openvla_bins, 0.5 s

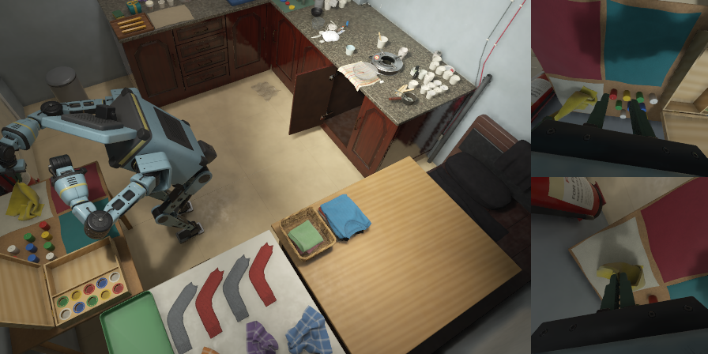R -1212 10 1678, -20 60 77, 94 -11 33, 4. L -926 77 1576, -33 63 70, 37 77 -52, 36. Base. Camera 2361, 3 -56 -83

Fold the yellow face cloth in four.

137 95 81 119 100 133 0 128 128 128 128 128 128 84 128 128 128
